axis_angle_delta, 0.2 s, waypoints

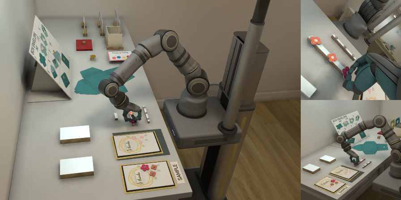R 371 110 18, 1 0 -100, -100 -1 -1, 0, tips 15 29 91, 16 44 92, 5 37 62. Base. Camera 587 1155 900, -22 -79 -58, -97 21 7

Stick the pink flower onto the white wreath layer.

position: -0.1 0.0 0.0; gripper: 0.1; thumb: 0.0 -0.3 0.0; index: -0.1 0.9 0.0; middle: 0.0 0.0 0.0
base: 0.0 0.0 0.0
